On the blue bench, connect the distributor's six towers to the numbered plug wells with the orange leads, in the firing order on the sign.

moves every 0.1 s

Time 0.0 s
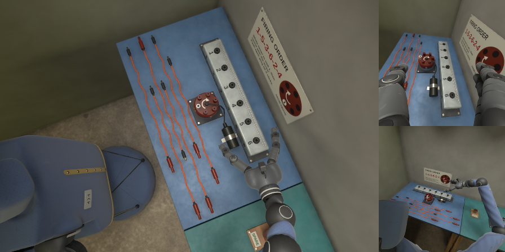C580 R550709274484551584596489525152t500408677i515590678m485590678e526730125

R498499501
hold
hold
R499498501
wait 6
B498503501
B494510505
B488518511
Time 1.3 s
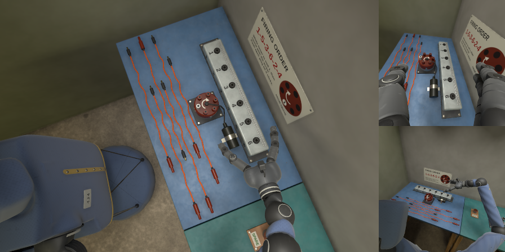C580 R549709277483551584596489526152t500408677i515590678m485590678e525730128

B481527515
B476536519
B472542523
B467548527
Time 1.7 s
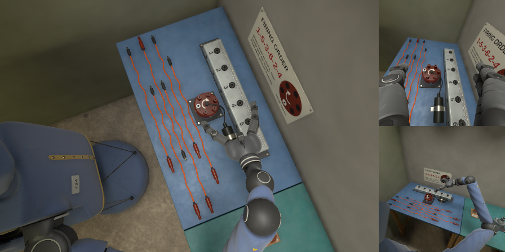C580 R531709300478551583594489532152t500408677i515590678m485590678e517730150

B465551529
B464553530
B464552529
B464552529
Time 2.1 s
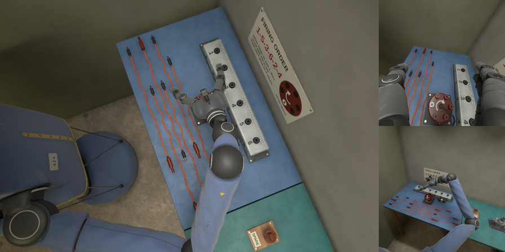C580 R503709333471552581591489540152t500408677i515590678m485590678e502730181

B467549527
B471544524
B474538521
B479530517
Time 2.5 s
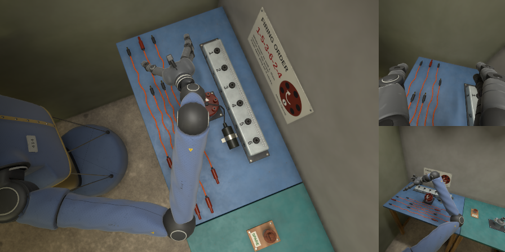C580 R476709358465552578588489547152t500408677i515590678m485590678e487730207

B485522512
B492512507
hold
hold
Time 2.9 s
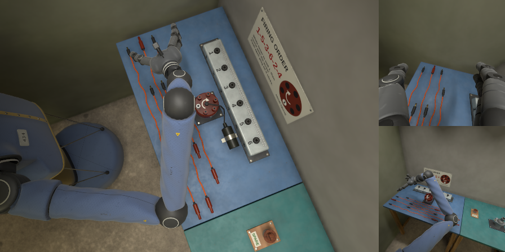C580 R467709366463552577586489549152t500408677i515590678m485590678e482730215

hold
hold
hold
hold
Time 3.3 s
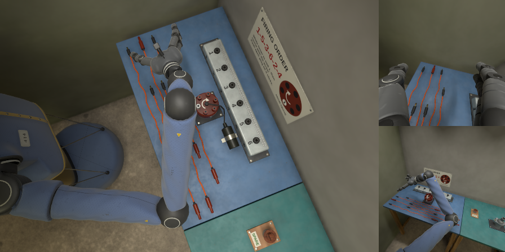C580 R467709366463551577586489549152t500408677i515590678m485590678e482730216

hold
hold
R498497500
R498494501e500497499
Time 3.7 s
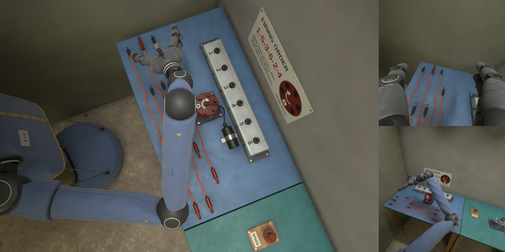C580 R468709365463551577587489549152t500408677i515590678m485590678e482730215

R498491501e500493499
R498487501e499490498
R498484500e499487498
R498482500e500483499
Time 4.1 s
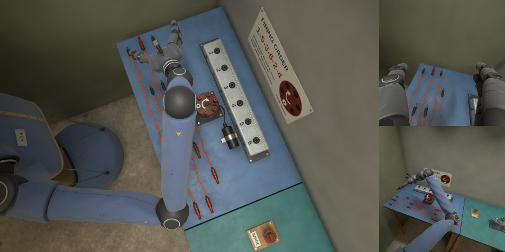C580 R467703366463551577586489549152t500408677i515590678m485590678e482725215

R498479500e500481498
R499475501e500479500
R499472501e500477501
R498474501e500478499
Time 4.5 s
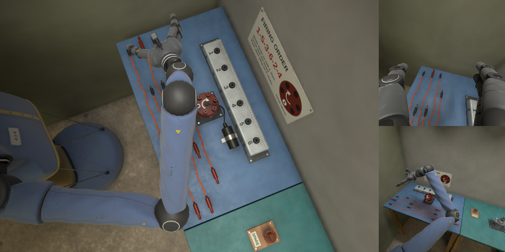C580 R468693366463551577586489549152t500408677i515590678m485590678e482715216

R498478500e500481498
R498481500e500484499
R498482500e500485499
R498484501e499487499
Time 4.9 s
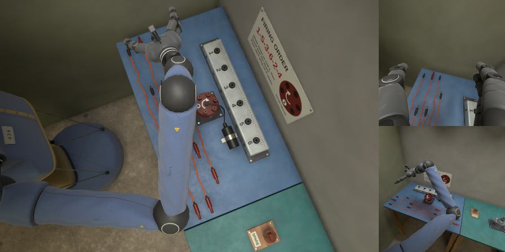C580 R467685366463552577586489549152t500408677i515590678m485590678e482706216

R498481501e499484498
R498478501e499480498
R498477500e500479498
R498479500e500482498
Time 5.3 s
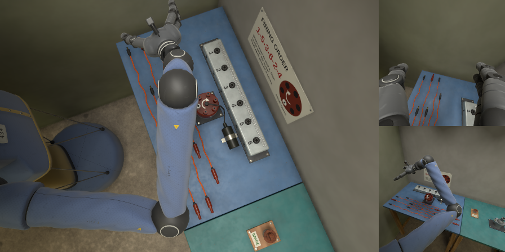C580 R467676366463552577586489549152t500408677i515590678m485590678e482698216

R499482500e500485499
R499483501e499486499
R498480501e499483498
R497477501e500479499
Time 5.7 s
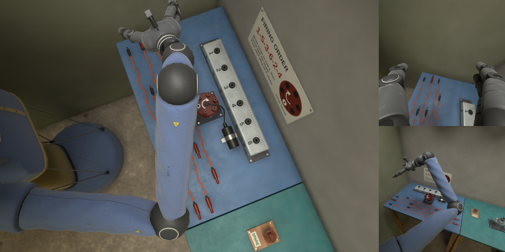C580 R468668366463551577586489549152t500408677i515590678m485590678e482690216

R498477500e500480498
R498481500e500483499
R498482500e499484498
R498479501e499481498
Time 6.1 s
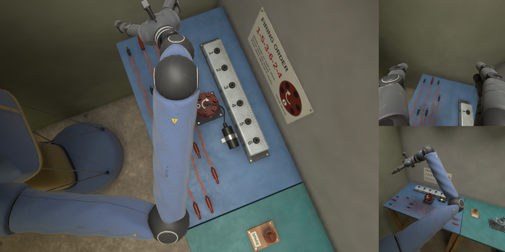C580 R467659366463552577586489549152t500408677i515590678m485590678e482681216

R498477501e500479498
R498479501e499482498
R498479500e500482499
R498479500e499482498
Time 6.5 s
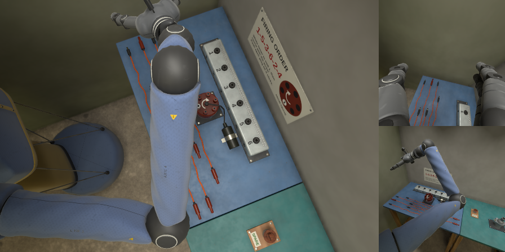C580 R467650366463551577586489549152t500408677i515590678m485590678e482672216

R498479501e499481498
R498477501e500480499
R498480500e500483499
R498481500e500484499
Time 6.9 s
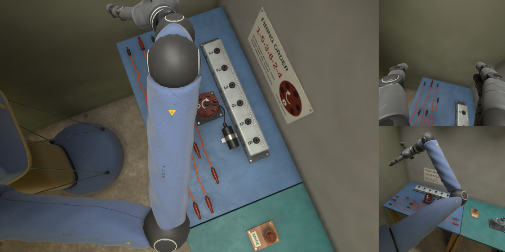C580 R468641366463552577586489549152t500408677i515590678m485590678e482663216

R498482501e499484498
R498480501e499482498
R498478501e499480498
R498475500e500479499
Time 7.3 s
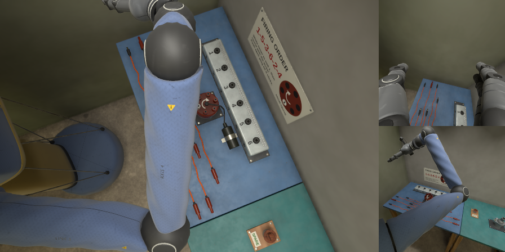C580 R468633366463551577586489549152t500408677i515590678m485590678e482655216

R498478500e500481499
R498480501e500482498
R498482501e500484499
R498483500e499486498
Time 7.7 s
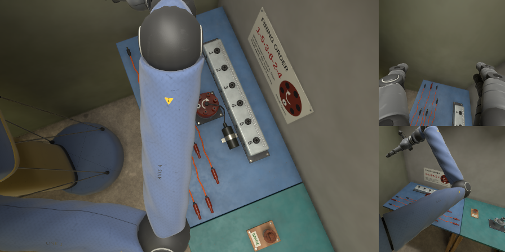C580 R468624366463552577586489549152t500408677i515590678m485590678e482646216

R498484501e499485497
R497487501e499487496
R497491500e499492497
R498494500
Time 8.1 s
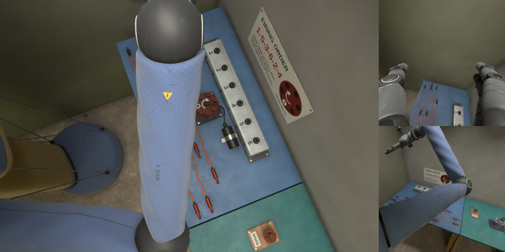C580 R467619365463552577586489549152t500408677i515590678m485590678e482640215

hold
hold
hold
hold
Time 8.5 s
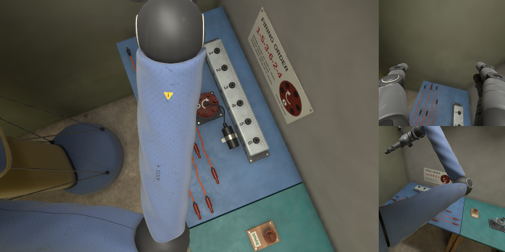C580 R468619365463551577587489549152t500408677i515590678m485590678e482640215

R497505495t500502500i500498500m500498500e499496485
R498512489499499499500t500511500i500489500m500489500e498493476
R499518482497498498500t500512500i500488500m500488500e496498475
R500524479496497497500t500510499i500489499m500489499e496499477
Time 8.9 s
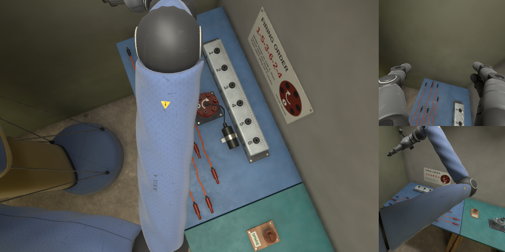C580 R468624361463554576586488550140t500418677i515580679m485580679e481638208

R501530476495497497500t500508499i500490499m500490499e494491467
R502534472494497496500t500506500i500489500m500489500e493490465
R503536468493498495500t500506500i500488500m500488500e492498469
R503538468493498495500t500507500i500488500m500488500e491495468
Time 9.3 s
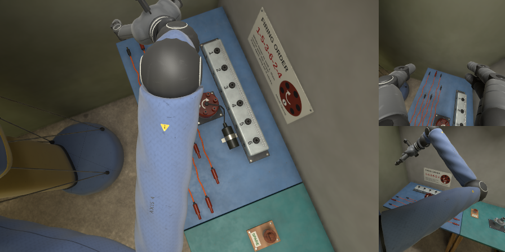C580 R469640348463562570583488554118t500427677i515567678m485567678e478636194

R505539468493499495500t500507500i500488500m500488500e491488466
R507538467493500494500t500508500i500488500m500488500e490492468
R507538467492500494500t500508500i500488500m500488500
R508538467492501494500t500509500i500488496m500488496e491495475
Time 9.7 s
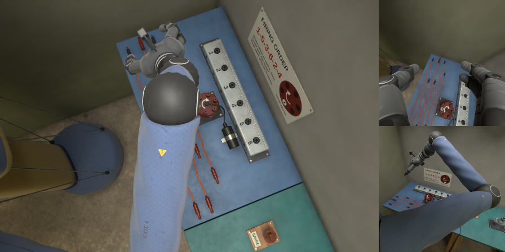C580 R473658333468571563581487556093t500436677i515552678m485552678e474633181

R509537468492501494500t500509500i500488490m500488490e489489473
R510537467492502494500t500510500i500487483m500487483e490491475
R512537467492503494500t500510500i500488487m500488487
R513537468492503494500t500511493i500489492m500489492
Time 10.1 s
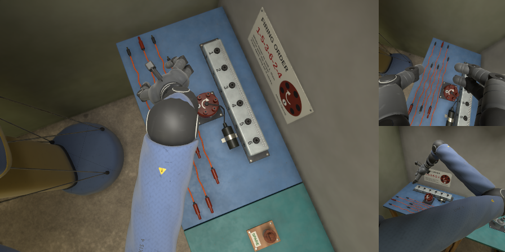C580 R479676318477580555582486555064t500448677i515534662m485534662e469631170

R513536468492503494500t500512489i500497498m500497498e492496482
R514537468491503494500t500512484i500495499m500495499e492491483
R515534468491504494500t500512488e492495485
R516535469491505494500t500509493
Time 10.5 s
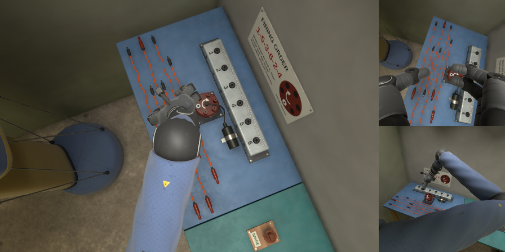C580 R486693303486588546584486553041t500465661i515528660m485528660e466629162

R517535469491505494500t500507498
R517536469491505494500t500496504i500498499m500498499
R518535470491505495500t500503501i500492497m500492497e495503492
R519535470491505495500t500503499i500500501m500500501e496494493
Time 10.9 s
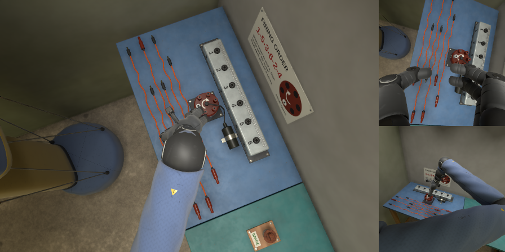C580 R495710289496594535586486549035t500467661i515525659m485525659e463631158

R519535470491505495500i500502501m500502501e497496495
R520535470490505495500
R520535470490505495500
R521535471490505496500
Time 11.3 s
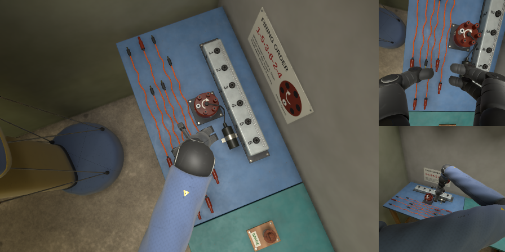C580 R505726275504598521589487544032t500472659i515526660m485526660e462632157

R521536472490505496500
R522536473490504496500
R521536473489504496500e506508511
R522537473489504496500e507507513
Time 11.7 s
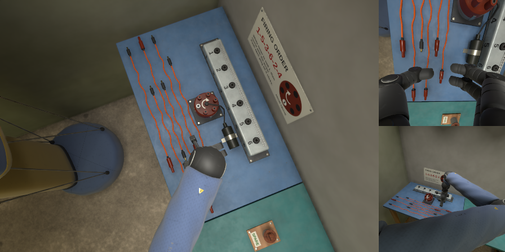C580 R515743261509599506591489540032t500472659i515527660m485527660e464636161

R521536476490504497500e509505517
R519535477490503497500e510502519
R515532481491502497500e509505518
R511529484492502498500
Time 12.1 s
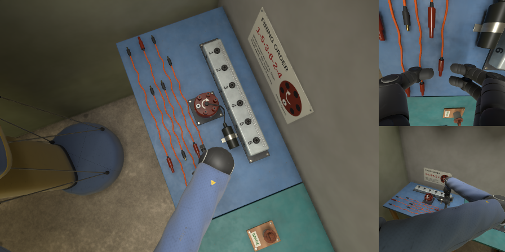C580 R524759250512599491592492537032t500472659i515527660m485527660e468637168

R507524488494502499500
R505517491496501499500
R502509495
hold
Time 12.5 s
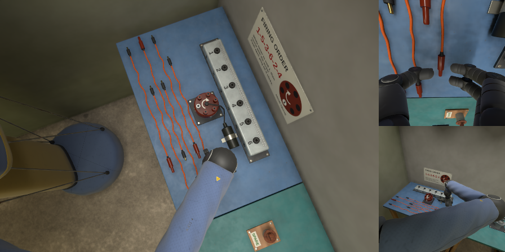C580 R527768245513598485593494536032t500472659i515527660m485527660e469641171

hold
hold
hold
hold
R498498502
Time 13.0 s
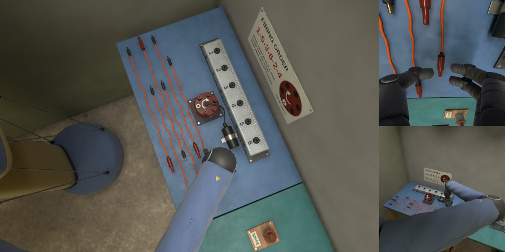C580 R527768246513598485593493536032t500472659i515527660m485527660e469641172

R497497502
hold
hold
hold
